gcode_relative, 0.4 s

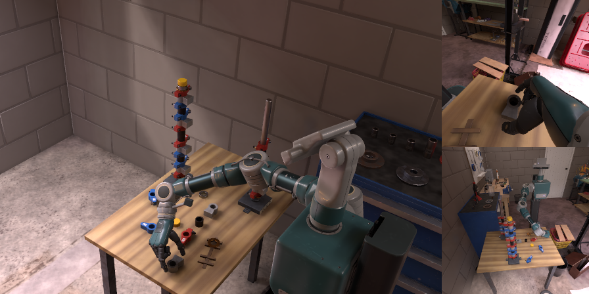R 516 -25 30, -50 -1 -87, -2 100 0, 50, tips 15 2 124, 15 91 125, 6 44 74, -10 40 66, -21 39 60. Base. Camera -186 825 1248, 45 -69 -57, -81 -58 6

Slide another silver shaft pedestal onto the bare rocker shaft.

G91 G1 X0.3 Y0.4 Z-2.1 A0.1 B0.1 C0.3 S48.3
M100 (thumb) 0.0 2.5 0.0
M100 (index) 0.0 -2.5 0.0
